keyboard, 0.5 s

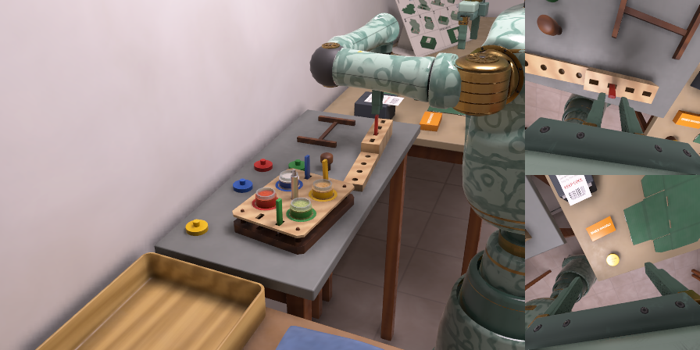R 601 481 1704, 0 100 0, 57 -1 82, 110. L 283 579 1438, 0 100 0, 39 0 92, 26. Base. Camera 705, -3 47 88, 100 5 0

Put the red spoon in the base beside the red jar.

L> a1 f29
